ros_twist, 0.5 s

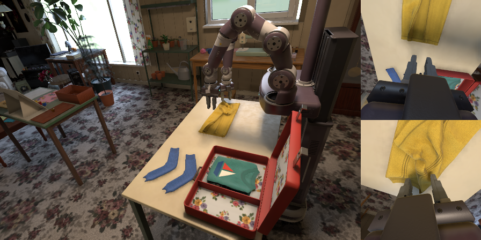R 381 -206 71, 0 0 -100, 84 55 0, 46. L 396 145 200, 0 0 -100, -99 10 0, 22. Base. Camera 127 1117 770, 37 -76 -54, -92 -37 -11

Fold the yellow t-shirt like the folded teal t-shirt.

right_twist: {linear: {x: -0.004, y: 0.003, z: -0.028}, angular: {x: 0.00, y: 0.01, z: 0.00}}
right_gripper: {position: 0.046}
left_twist: {linear: {x: 0.000, y: 0.000, z: 0.000}, angular: {x: 0.00, y: 0.00, z: 0.00}}
left_gripper: {position: 0.022}
cmd_vel: {linear: {x: 0.000, y: 0.000}, angular: {z: 0.000}}
